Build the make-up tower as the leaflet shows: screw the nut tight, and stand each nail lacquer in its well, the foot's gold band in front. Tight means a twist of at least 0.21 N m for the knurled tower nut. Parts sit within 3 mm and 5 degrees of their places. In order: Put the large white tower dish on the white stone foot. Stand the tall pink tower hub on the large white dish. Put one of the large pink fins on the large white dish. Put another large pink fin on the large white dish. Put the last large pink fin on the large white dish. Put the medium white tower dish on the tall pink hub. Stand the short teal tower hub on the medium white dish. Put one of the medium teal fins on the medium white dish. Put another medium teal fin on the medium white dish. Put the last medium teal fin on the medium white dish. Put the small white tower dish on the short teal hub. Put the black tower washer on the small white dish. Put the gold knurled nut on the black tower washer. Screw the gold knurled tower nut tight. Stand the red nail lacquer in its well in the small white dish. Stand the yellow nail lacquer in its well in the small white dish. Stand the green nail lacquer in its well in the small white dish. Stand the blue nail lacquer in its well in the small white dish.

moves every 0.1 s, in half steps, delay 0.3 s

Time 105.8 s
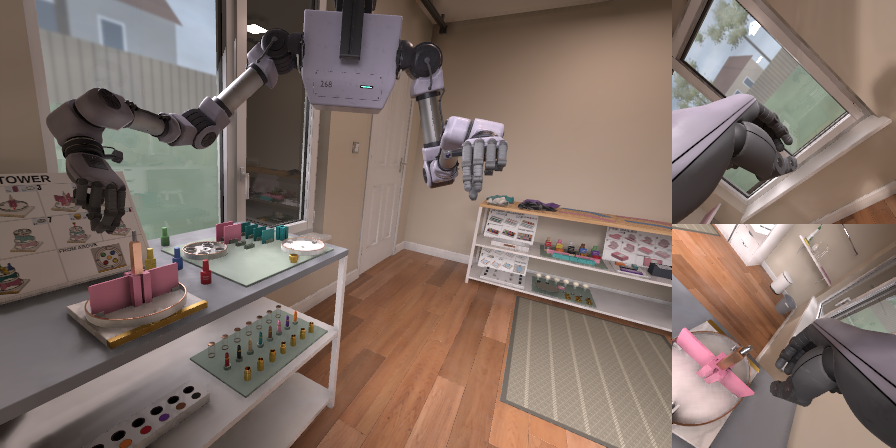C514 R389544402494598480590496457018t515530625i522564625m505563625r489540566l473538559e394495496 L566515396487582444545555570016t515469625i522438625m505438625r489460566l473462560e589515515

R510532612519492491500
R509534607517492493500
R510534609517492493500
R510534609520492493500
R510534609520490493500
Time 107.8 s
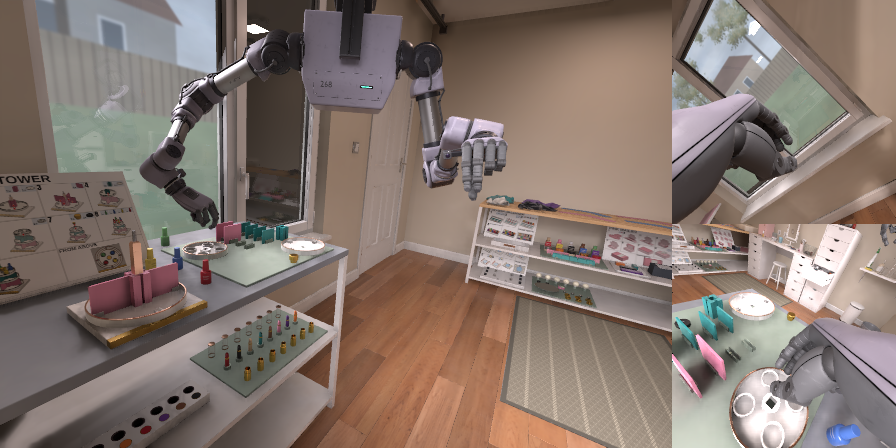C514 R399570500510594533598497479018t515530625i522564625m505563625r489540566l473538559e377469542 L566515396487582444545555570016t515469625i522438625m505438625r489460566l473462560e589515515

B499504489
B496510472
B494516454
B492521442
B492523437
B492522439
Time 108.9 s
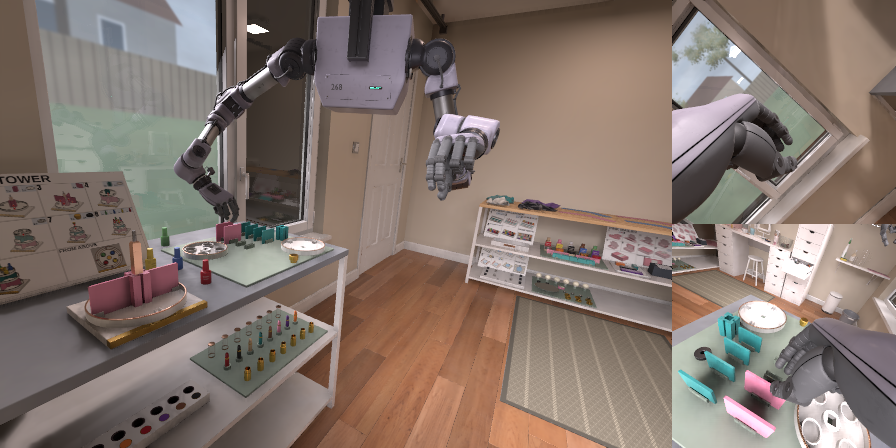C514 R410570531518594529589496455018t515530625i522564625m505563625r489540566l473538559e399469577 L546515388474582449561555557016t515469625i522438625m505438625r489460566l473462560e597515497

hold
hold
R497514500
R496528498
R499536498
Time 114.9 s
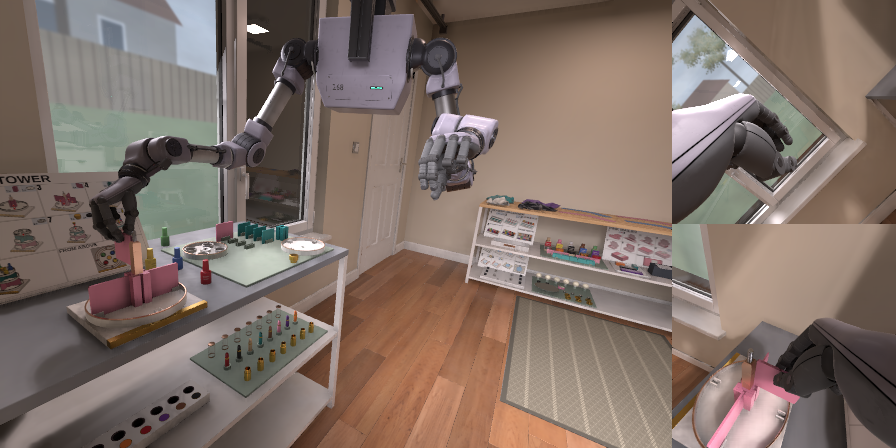C514 R387557415529593477451494413000t515541624i521554626m505553624r488543555l472540551e428509516 L545515388474582449562555556016t515469625i522438625m505438625r489460566l473462560e597515497

R498516504498500501500
R500518503
R501518502
R500524500
R499532498
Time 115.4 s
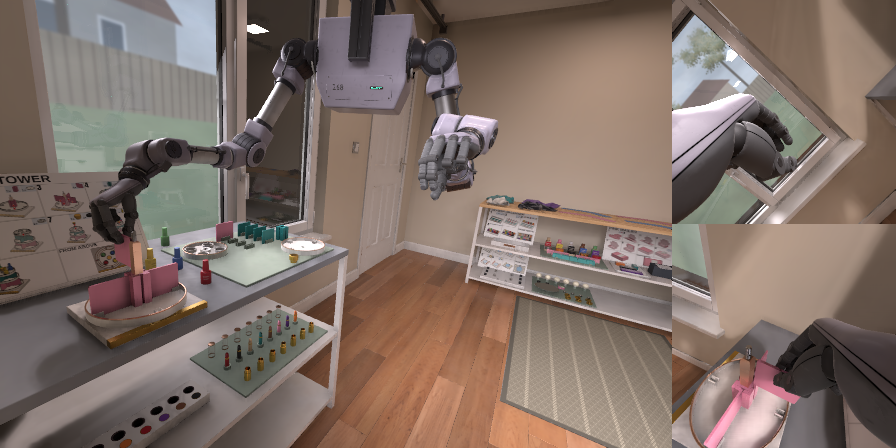C514 R387559415528593476451493413000t515541624i521554626m505553624r488543555l472540551e428509516 L545515388473582449562555556016t515469625i522438625m505438625r489460566l473462560e597515497

R500542500
R500546500
R500544500
R500536500
R502528499
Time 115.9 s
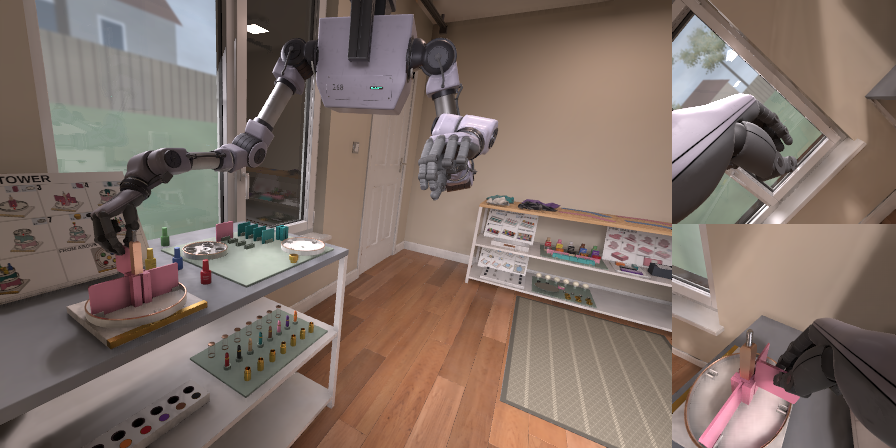C514 R387567415529593476451493413000t515541624i521554626m505553624r488543555l472540551e430509514 L545515388474582449562555556016t515469625i522438625m505438625r489460566l473462560e597515497

R502524499
R500522500
R500520500
R500512500
hold
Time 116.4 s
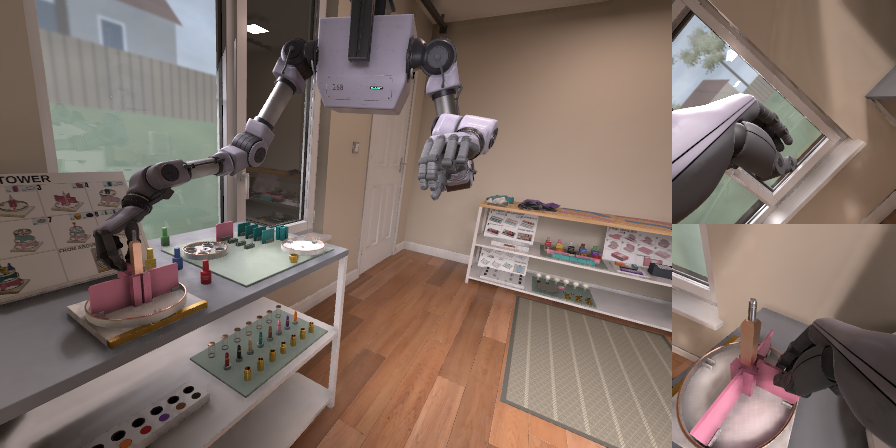C514 R387575415528593476451493413000t515541624i521554626m505553624r488543555l472540551e430509510 L545515388474582449562555556016t515469625i522438625m505438625r489460566l473462560e597515497

hold
Rt504523490i499485494m500491495
Rt501508497i500495498m500497498
Rt500499500i500501500m500501500
hold
Ri500501500
Rt500499500m500501500
Rt500498500i500503500m500503500
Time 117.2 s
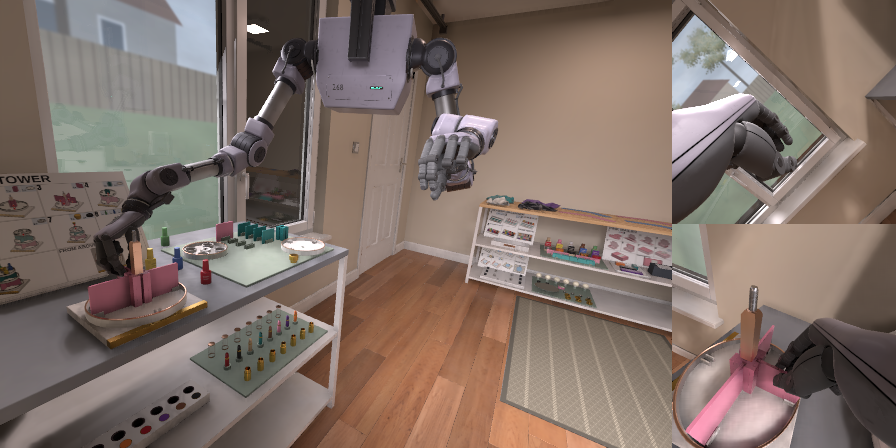C514 R387577415528593476451493413001t515539624i521556626m505555625r488543555l472540551e430508510 L545515388473582449562555556016t515469625i522438625m505438625r489460566l473462560e597515497

Rt500493500i501508500m500508500r500499503l500499502
Rt500492499i501507499m500508500r500497506l500499504
Rt500494500m500505501r500498507l500499504
Ri500501500r500499506l500499505
Rr500500504l500499504
Rr500500503l500499503
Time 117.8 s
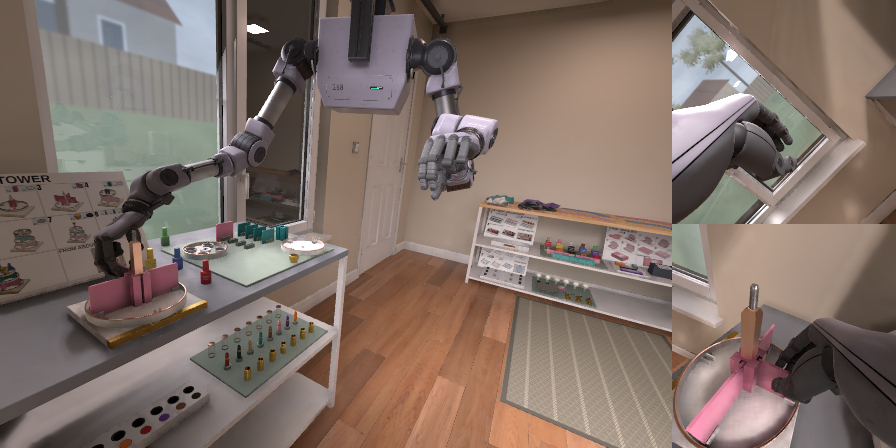C514 R387578415528593476451493413016t515532624i522563625m505563625r489541560l473539554e430508510 L545515388473582449562555556016t515469625i522438625m505438625r489460566l473462560e597515497

Rl500500502
Rl500500501
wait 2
R500476500
R501452504
R503440528503510500500
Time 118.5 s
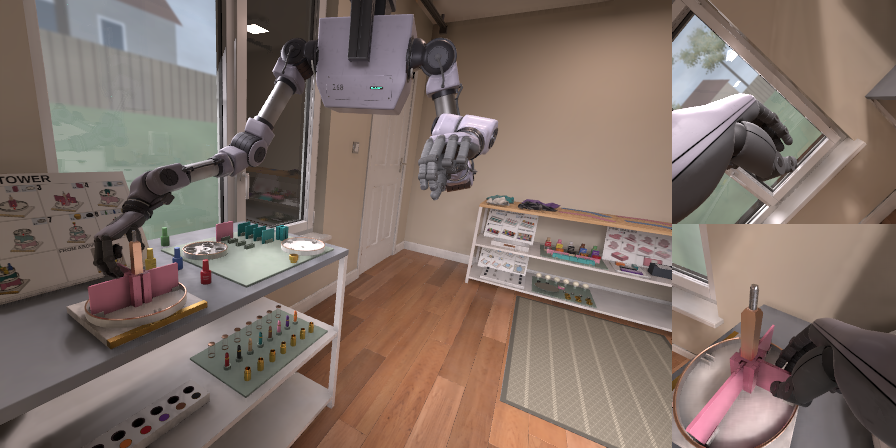C514 R387578415528593476451493413018t515530624i522564626m505564626r489540566l473538559e430508510 L545515388473582449562555556016t515469625i522438625m505438625r489460566l473462560e597515497

R507448557507520500500
R512470585509530499500
R512492598510534500500
R511504603510536500500
R512506605510538500500
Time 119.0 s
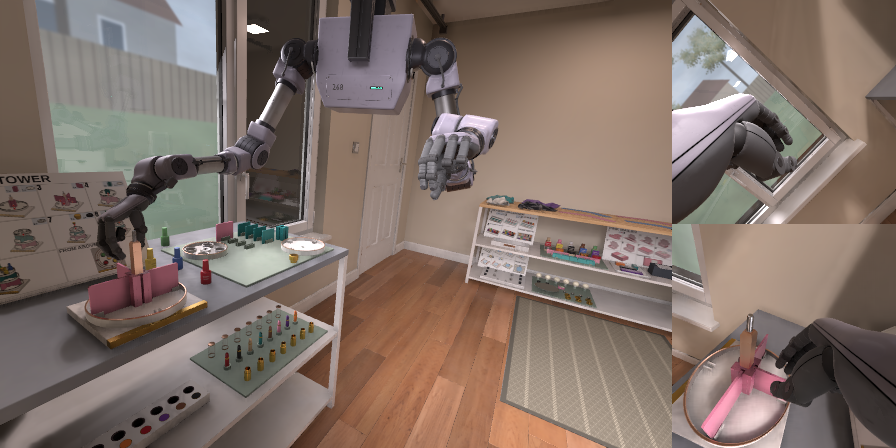C514 R388566423526594477443495418018t515530624i522564626m505564626r489540566l473538559e432513526 L545515388473582449562555556016t515469625i522438625m505438625r489460566l473462560e597515497

R512506605510538500500
R514508604511538502500
R514508604511538502500
R514508604510538500500
R511506603510538500500
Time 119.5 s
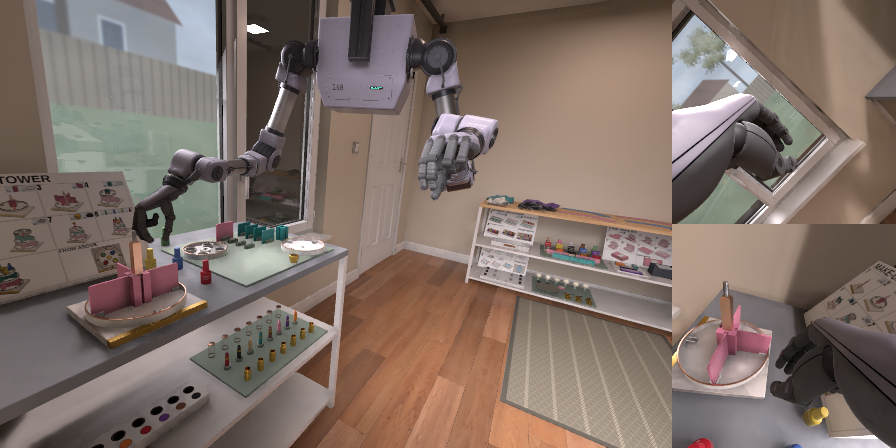C514 R390566449517596477419501441018t515530624i522564626m505564626r489540566l473538559e439514550 L545515388473582449562555556016t515469625i522438625m505438625r489460566l473462560e597515497

R510506602513538501500
R511506603513538501500
R513508602511536502500
R512508605511538502500
R511506603513538501500
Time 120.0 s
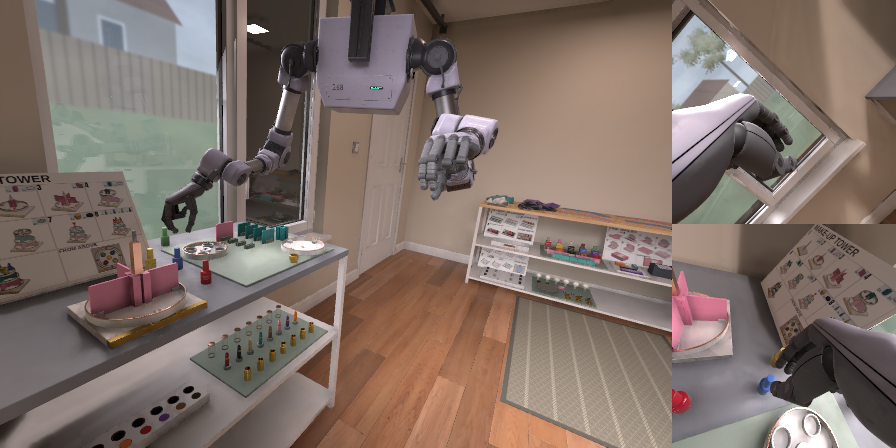C514 R393567476509598482404504471018t515530624i522564626m505564626r489540566l473538559e444510569 L545515388473582449562555556016t515469625i522438625m505438625r489460566l473462560e597515497

R510506602512538499500
R510506602511536502500
R511506603511538502500
R513506602513538501500
R510506599512536499500
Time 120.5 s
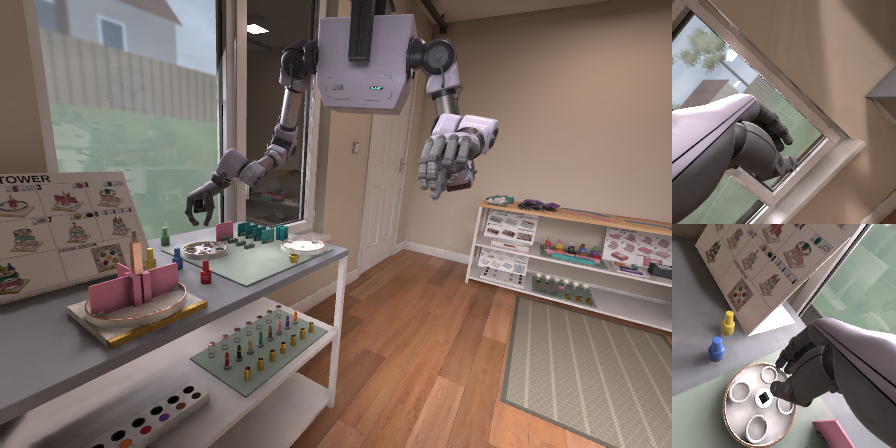C514 R396569502504599489400504505018t515530624i522564626m505564626r489540566l473538559e448502583 L545515388473582449562555556016t515469625i522438625m505438625r489460566l473462560e597515497

R511506596510536500500
R508504579508530501500
R506502555508522501500
R502502530
hold
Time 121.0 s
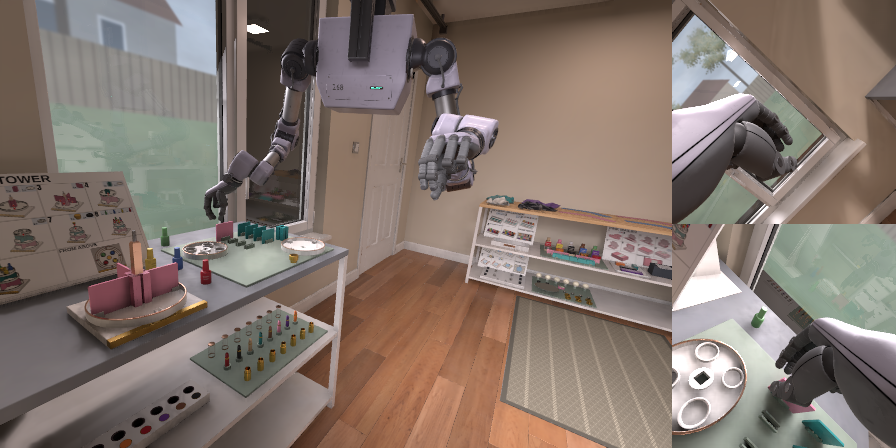C514 R398570528500600497407501537018t515530624i522564626m505564626r489540566l473538559e448494594 L545515388473582449562555556016t515469625i522438625m505438625r489460566l473462560e597515497

R500500503
R500500500
R500502500
R500516500500502500500
R500528503
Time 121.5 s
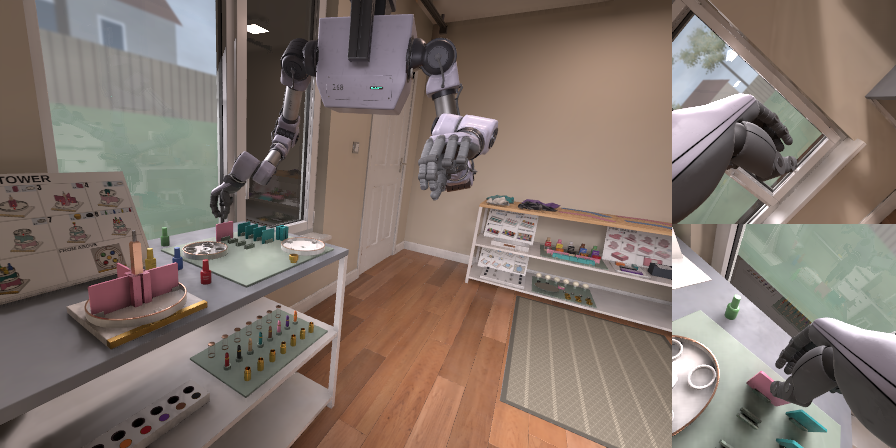C514 R399570534500600500410500543018t515530624i522564626m505564626r489540566l473538559e448492595 L545515388473582449562555556016t515469625i522438625m505438625r489460566l473462560e597515497

R500534503
R501534502
R500530500
R501528502
R500516500
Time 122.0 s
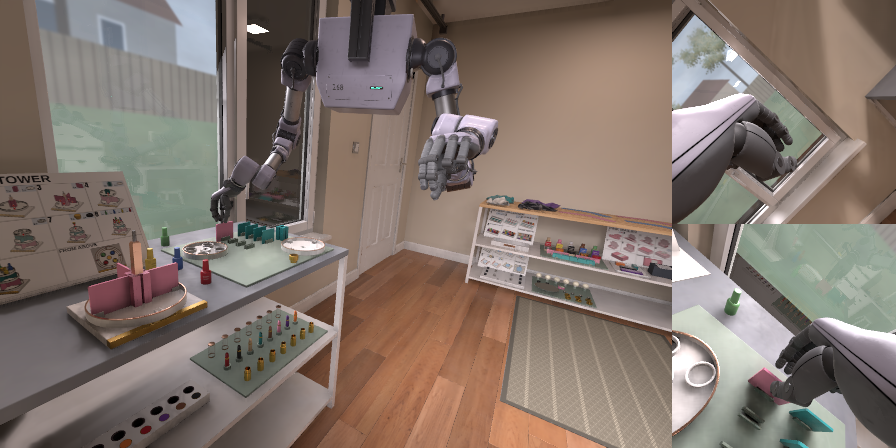C514 R399576534500600500410500544018t515530624i522564626m505564626r489540566l473538559e451496593 L545515388474582449562555556016t515469625i522438625m505438625r489460566l473462560e597515497

hold
hold
Rt500502500i500497500m500498500
Rt500505500i499494500m500494500
Rt500505500i499494500
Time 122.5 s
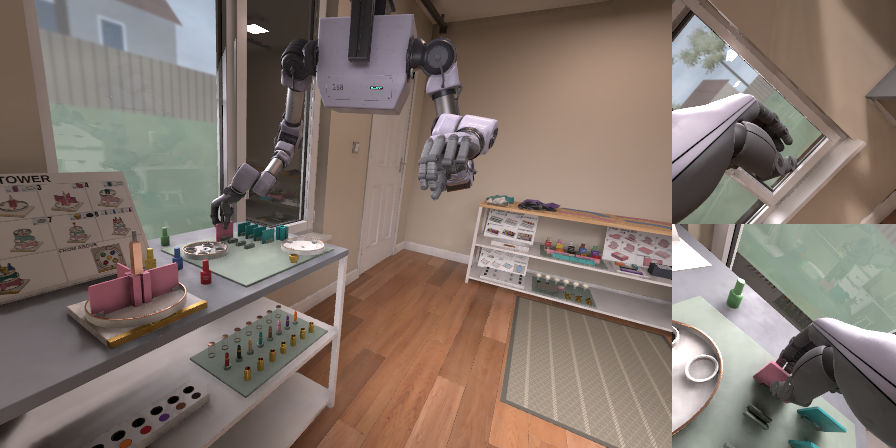C514 R399580534500600500410500544018t515530624i522564626m505564626r489540566l473538559e452497591 L545515388473582449562555556016t515469625i522438625m505438625r489460566l473462560e597515497

Rt500505500i499494500m500494500
Rt500505500i499494500m500494500
Rt500505500i499493500m500494500
Rt500505500m500495500
Rt501511496i499493497m500496497r500500499l500500499
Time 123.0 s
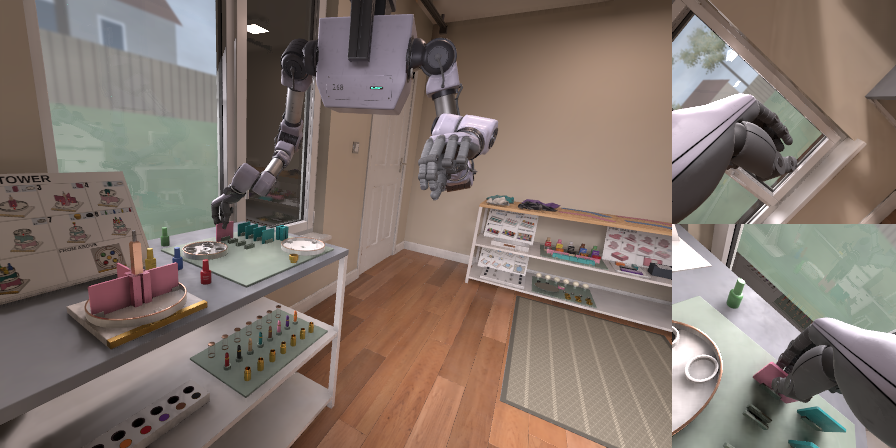C514 R399580534500600500410500544004t515537625i521555626m505556626r489540566l473538559e452497591 L545515388473582449562555556016t515469625i522438625m505438625r489460566l473462560e597515497

R500498500t503523490i499488494m500491494r500500497l500500497
R500484500t504531484i499484492m500487492
R500466500t504529485i499483492r500500497l500500498
R500458500t504529486i498481492m500486492r500500497l500500498
R500460500l500500498
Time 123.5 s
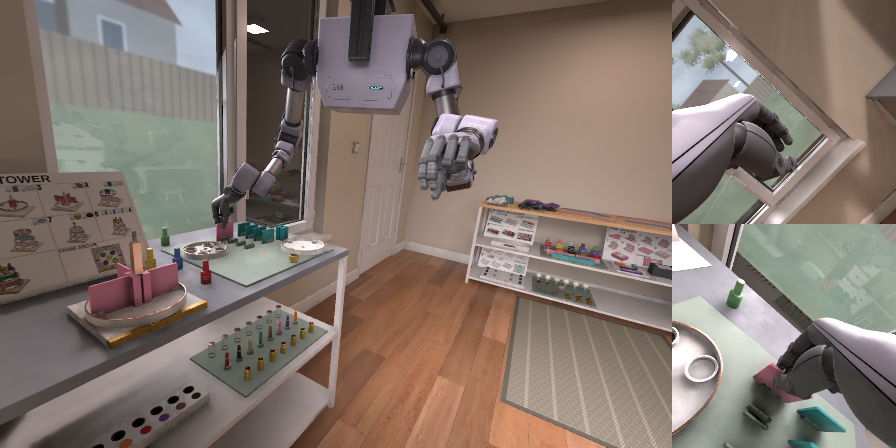C514 R399579534500600500410500544000t515540624i521554626m505552625r489540563l473538557e452497592 L545515388474582449562555556016t515469625i522438625m505438625r489460566l473462560e597515497

R500476500r500500497l500500498
hold
Rr500501497l500501498
hold
R499500496500498500500
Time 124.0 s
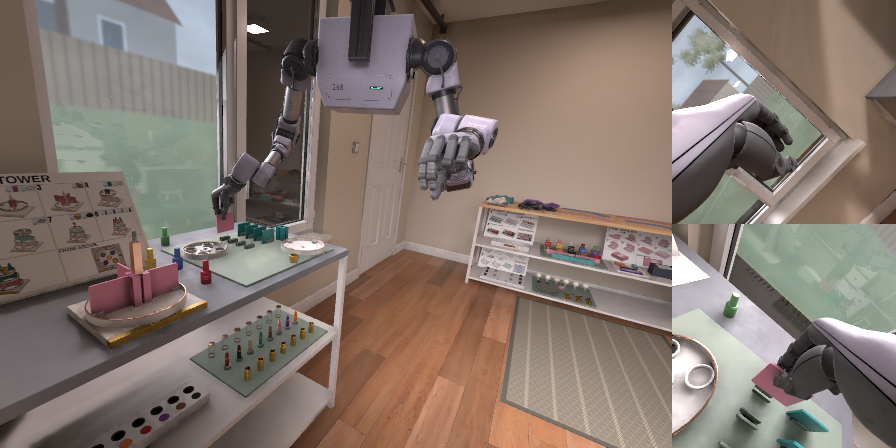C514 R399572535500600500410500544000t515540624i521553626m505552625r489540559l473538554e448493595 L545515388473582449562555556016t515469625i522438625m505438625r489460566l473462560e597515497

R504496478500492500500r500501499l500501498
R509492454500484500500
R511490427498474501500
R515488408498468501500
R516486399500464503500
R517484398498464501500
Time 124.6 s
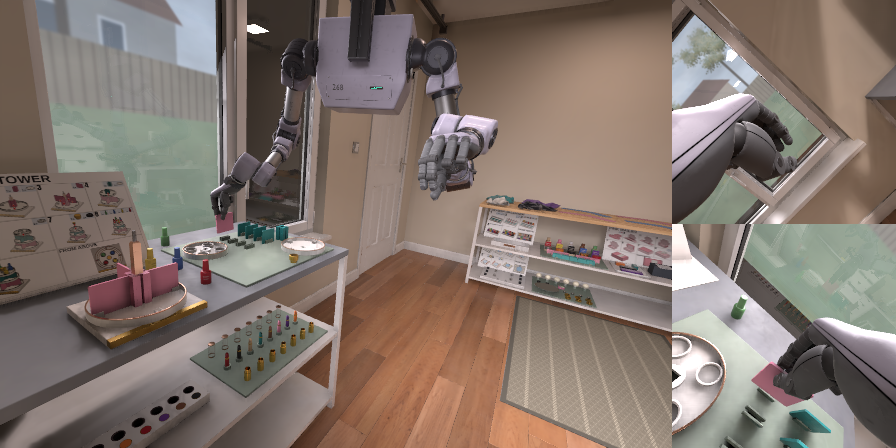C514 R400571528500600500407500537000t515540624i521553626m505552625r488542556l472539551e452498591 L545515388474582449562555556016t515469625i522438625m505438625r489460566l473462560e597515497

R517484398498462501500
R517484398497462502500
R518486395497462502500
R516486397497464502500
R516484397498464501500m500487493r500501499l500501500
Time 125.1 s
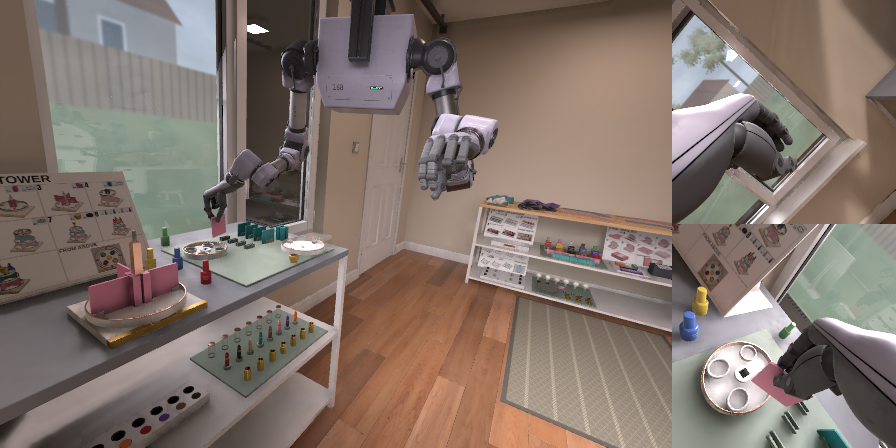C514 R404567503499600499400499506000t515540624i521553626m505552625r488542556l472539551e463510575 L545515388474582449562555556016t515469625i522438625m505438625r489460566l473462560e597515497

R517484398498464501500
R519484400498464501500
R517486398497462502500
R516484399497462502500
R516484399498464501500
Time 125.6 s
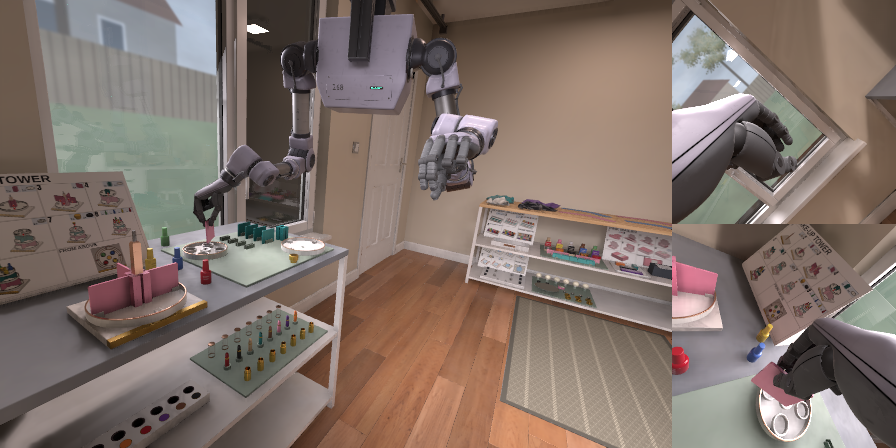C514 R408563476498600497404497473000t515540624i521553626m505552625r488543556l472540551e470517556 L545515388474582449562555556016t515469625i522438625m505438625r489460566l473462560e597515497

R516484399498464501500
R518484395498462501500
R517484398498462501500
R517484398498464501500
R516484397497464502500
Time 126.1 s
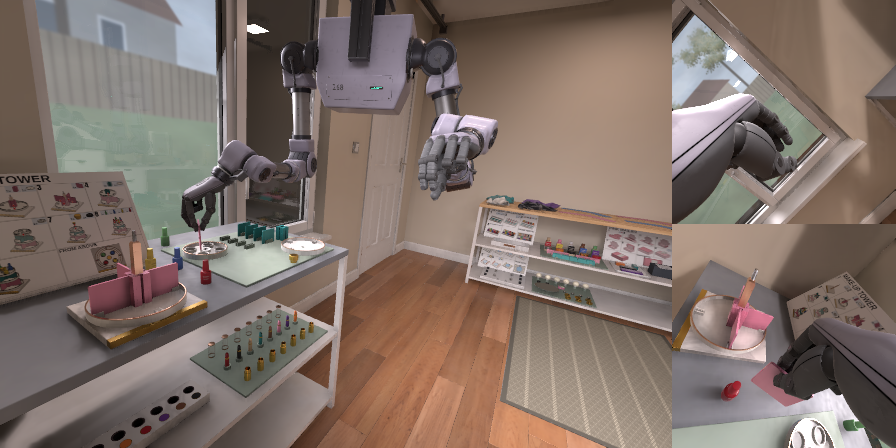C514 R413559449497600496418495443000t515540624i521553626m505552625r488543556l472540551e471519536 L545515388474582449562555556016t515469625i522438625m505438625r489460566l473462560e597515497

R516484397497464502500
R513486399498464501500
R509490397498466501500
R490500401498476501500
R474510413497486500500
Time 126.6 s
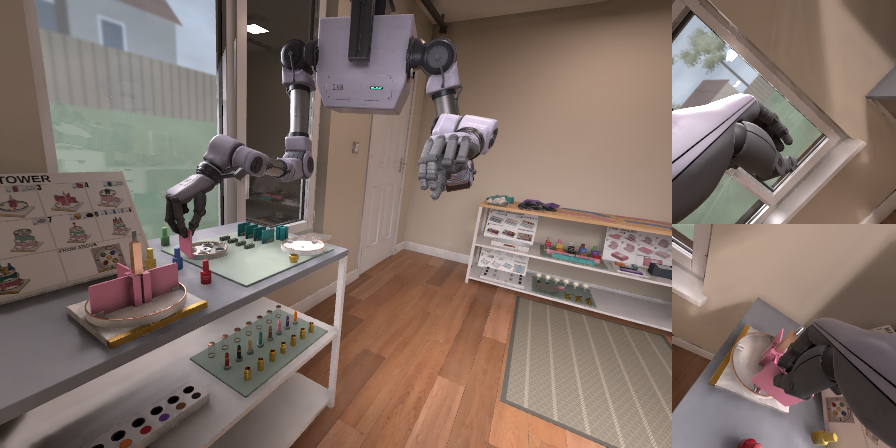C514 R417555423497600494441493420000t515540624i521553626m505552625r488543556l472540551e468517515 L545515388474582449562555556016t515469625i522438625m505438625r489460566l473462560e597515497

R467514435
R471512454
R484508477500500500500
hold
hold
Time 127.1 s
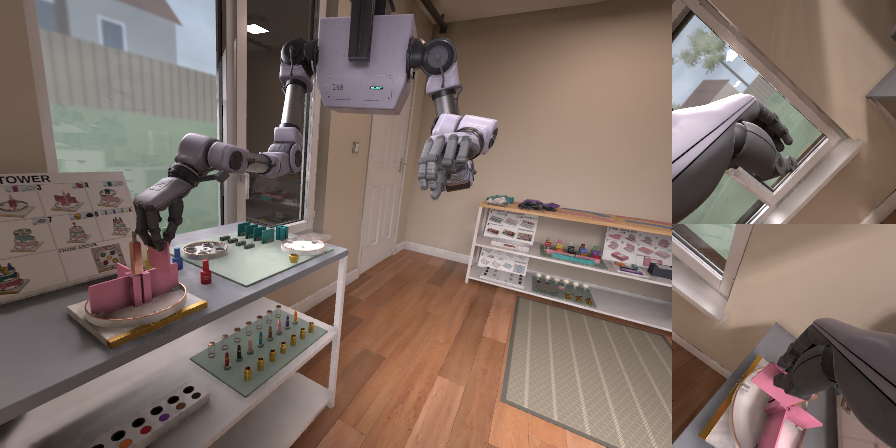C514 R413556401498600492454492411000t515540624i521553626m505552625r488543556l472540551e459511498 L545515388474582449562555556016t515469625i522438625m505438625r489460566l473462560e597515497

hold
R502508499498500501500i498481491
R503514498500500503500
R503518498
R502516499498500501500
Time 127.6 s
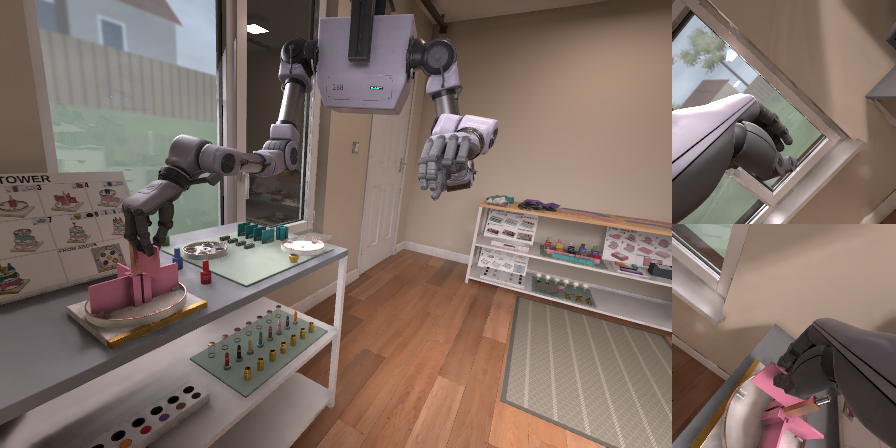C514 R412557399498600492454492411000t515540624i521553626m505552625r488543556l472540551e458511497 L545515388473582449562555556016t515469625i522438625m505438625r489460566l473462560e597515497

R500524500
R498534501
R498544501
R498546501
R498544501
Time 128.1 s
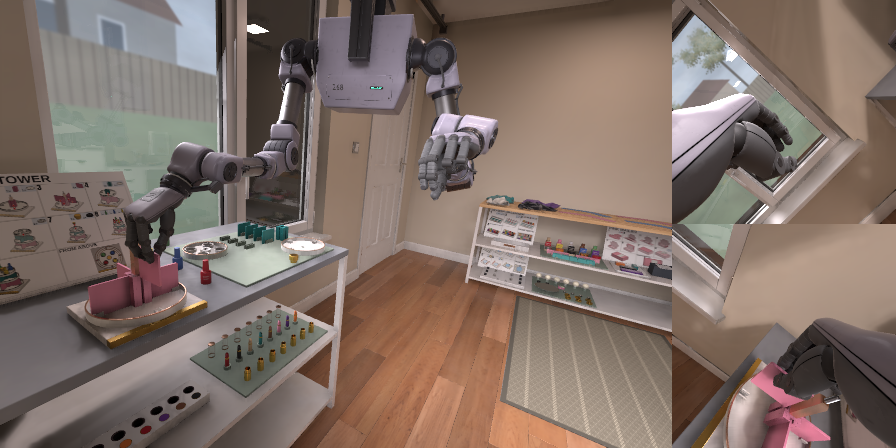C514 R412563399497600492455491411000t515540624i521553626m505552625r488543556l472540551e458511497 L545515388474582449562555556016t515469625i522438625m505438625r489460566l473462560e597515497

R499534498
R499526498
R498522501
R500522503
R500520500
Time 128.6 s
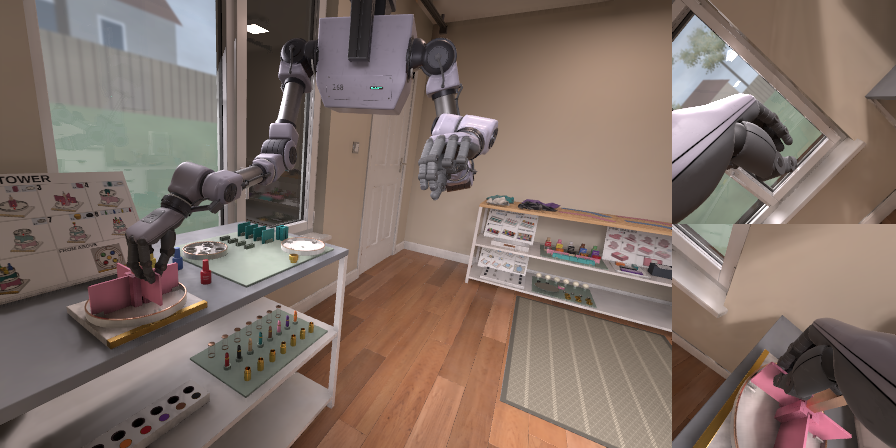C514 R412573399497600492455491411000t515540624i521553626m505552625r488543556l472540551e457510496 L545515388474582449562555556016t515469625i522438625m505438625r489460566l473462560e597515497

R500512500
hold
Rm500488493
hold
Rt503522490i499485493m500491495
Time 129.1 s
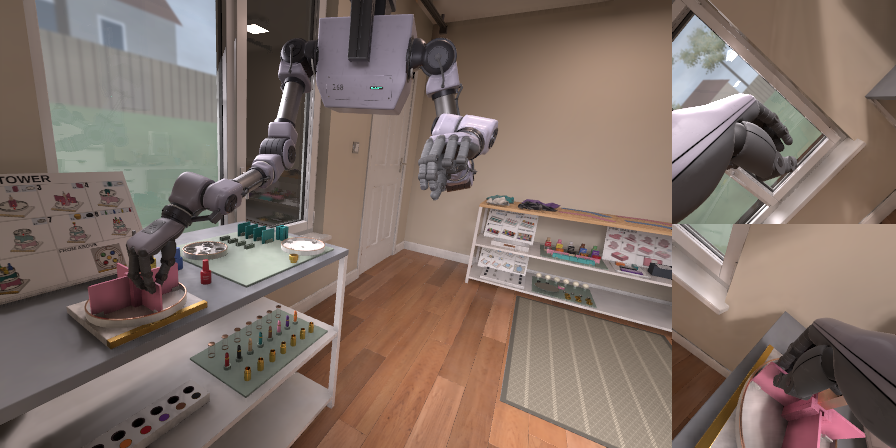C514 R412577399497600492455491411000t515540624i521553626m505552625r488543556l472540551e457510495 L545515388473582449562555556016t515469625i522438625m505438625r489460566l473462560e597515497

Rt501508497i500495498m500497498
Rt500499500i500501500m500501500
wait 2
Rt500499500i500501500m500501500
Rt500498500i500503500m500503500
Rt500493500i501511501m500508500r500499503l500499502
Rt500492500i501509499m500509500r500497506l500499504
Rt500495500i500505499m500506500r500497507l500499504
Rr500499506l500499505
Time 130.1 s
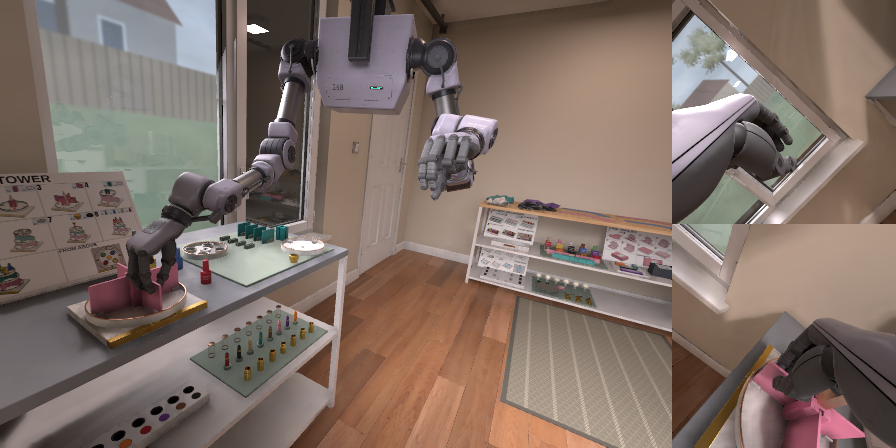C514 R412577399497600492455491411005t515536624i521557626m505556625r488543556l472540551e457510495 L545515388473582449562555556016t515469625i522438625m505438625r489460566l473462560e597515497

Rr500500504l500499504
Ri500499500r500500503l500499503
Rl500499502
hold
hold
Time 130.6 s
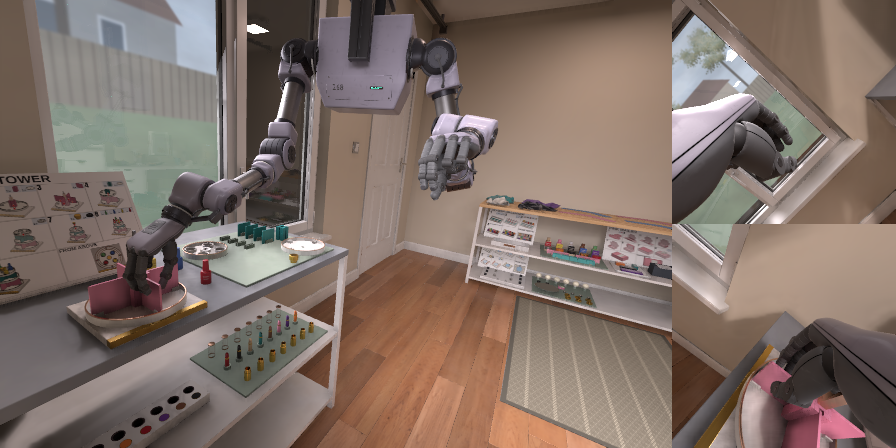C514 R412577399496600492455491411019t515530624i522564625m505563625r489540565l473538558e457510495 L545515388473582449562555556016t515469625i522438625m505438625r489460566l473462560e597515497

R500476500 L493516518502504499500
R504454502500498500500 L486536535504508499500
R517444517499490498500 L478556555506514498500
R536452533496480498500 L474568566508518497500
R554474547494470499500 L471576576509520496500
R563498556492466499500t500501500 L469578580510520497500
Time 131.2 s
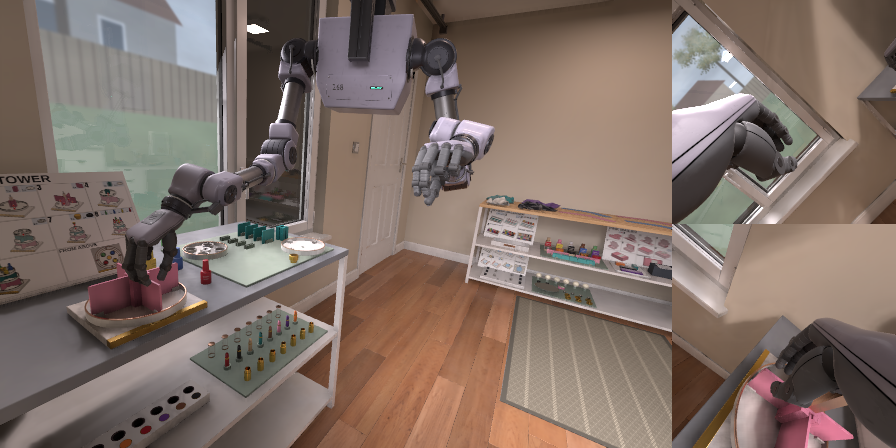C514 R413570400497600491457491410018t515530624i522563625m505563625r489540566l473537559e458511499 L542521394472583453565553554016t515469625i522438625m505438625r489460566l473462560e596516503

R568514559493462498500 L469578580510520497500
R567516558492462496500 L469578577509520499500
R566514556490462497500 L470576574509520499500
R566514561490462497500i500499500 L469578577510520497500
R569516561492462496500 L470578578510520497500
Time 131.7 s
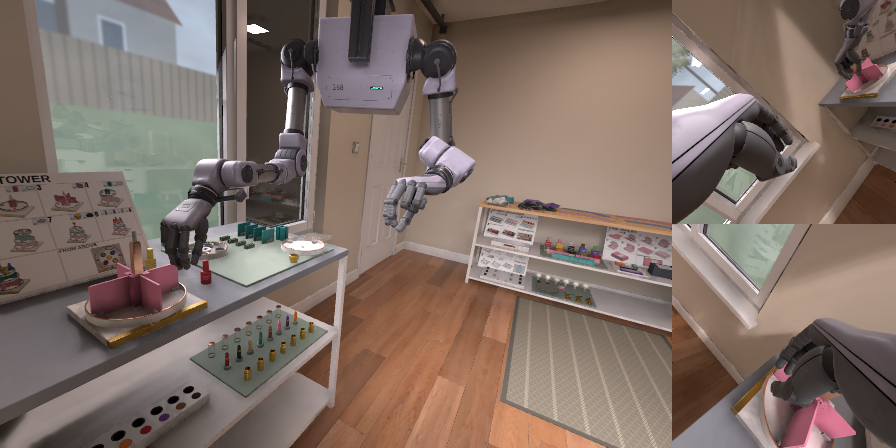C514 R429568413501599484485485402017t515531624i522563625m505563625r489540566l473537559e466518516 L534541414467587465575547546016t515469625i522438625m505438625r489460566l473462560e590516519

R565516559492462496500 L469576577510520497500
R566516556492462496500 L470576574509520496500
R567516558490462497500m500499500 L468578575509520496500
R564514557492462496500 L470574574509520499500
R567514558492462496500 L473572572509518499500
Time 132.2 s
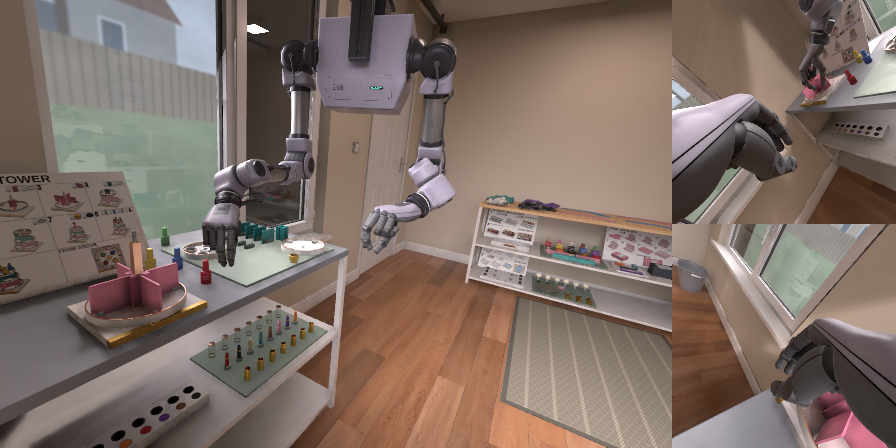C514 R446571428509597478517477404017t515531624i522562625m505563625r489540566l473537559e470519533 L526562435464591478584541535016t515469625i522438625m505438625r489460566l473462560e582514529

R566514556492462496500 L477558556508514497500
R568516559492462496500t500501500 L482542540506510498500
R566516556492462496500 L491520521
R567518558492462496500 L499506508502504499500
R567516558492462496500
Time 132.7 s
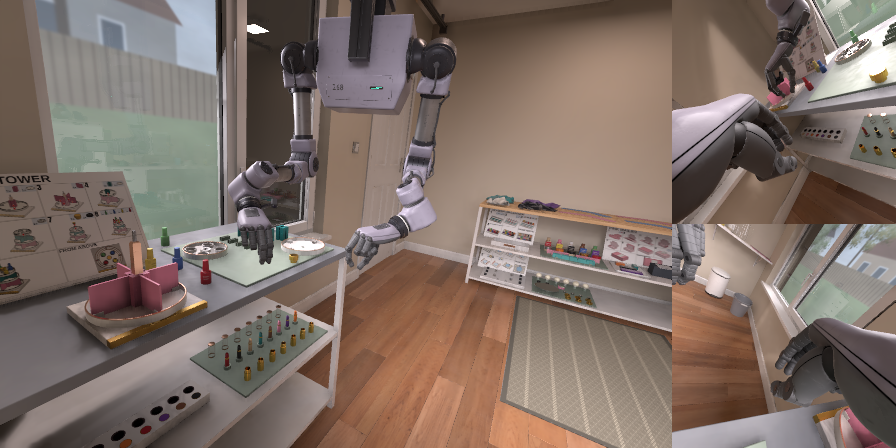C514 R463574442518595476547470417016t515531624i522562625m505562625r489540566l473537559e473519544 L519578451464593489589538526016t515469625i522438625m505438625r489460566l473462560e574513533

R566514556493462498500
R553512546493470498500
R540510535496476498500
R523506521499486498500
hold
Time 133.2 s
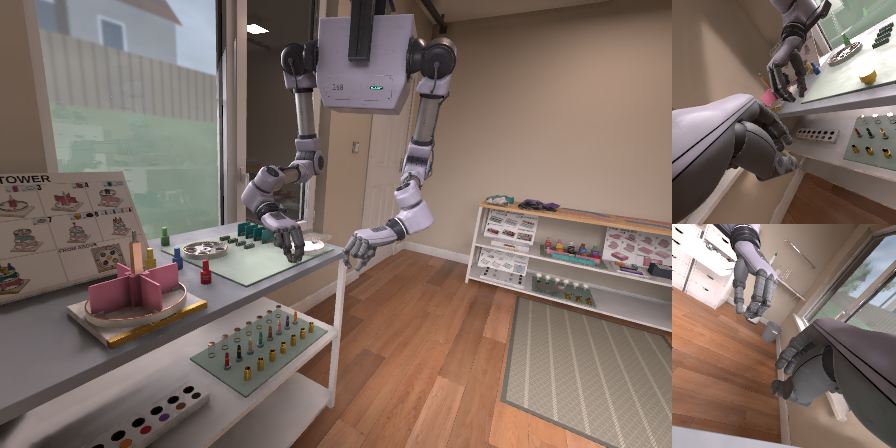C514 R480578456527593476569464438015t515532624i522562625m505562625r489540566l473537559e478517551 L519579452464593490589537525016t515469625i522438625m505438625r489460566l473462560e574513533

hold
hold
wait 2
B494498493
B483495479
B470491463
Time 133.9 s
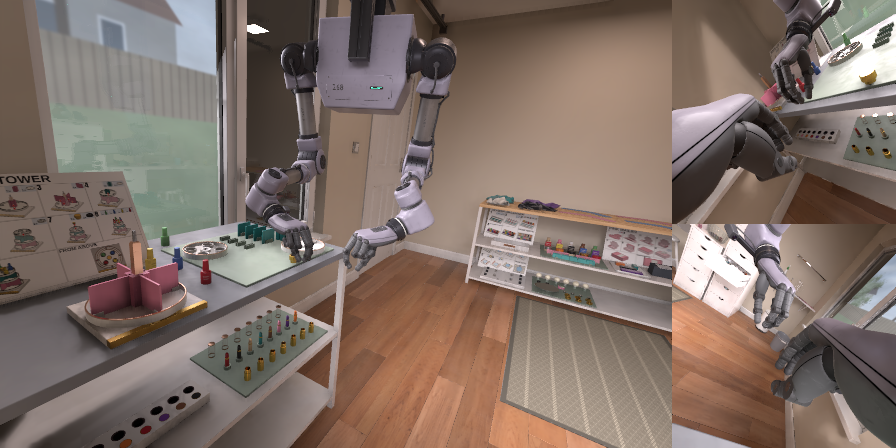C514 R483578459529593477573463443015t515532624i522562625m505562625r489540566l473537559e479517551 L519579452464593490589537525016t515469625i522438625m505438625r489460566l473462560e574513533

B458488449
R501502504 B449486439
B442485430
B439484425
B436484422
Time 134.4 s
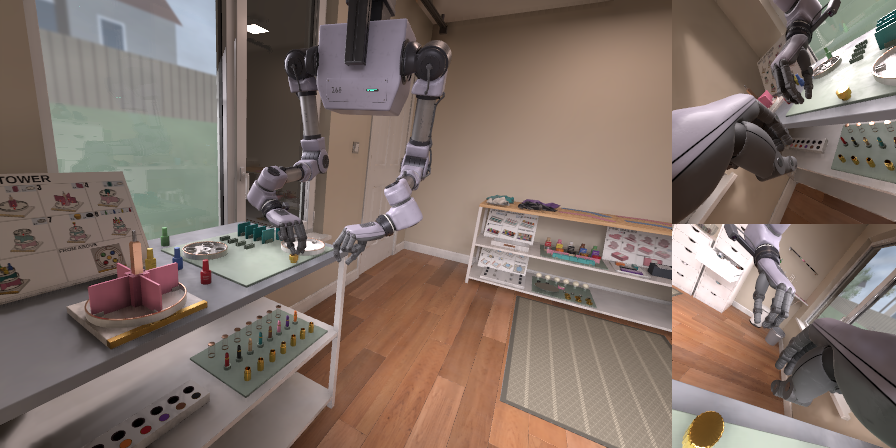C514 R474578481526593473564463433015t515532624i522562625m505562625r489540566l473537559e483517574 L509579469463593495592537512016t515469625i522438625m505438625r489460566l473462560e575513543

B437484423
B442485430
B450487438
L499500496 B459489450
B470491462
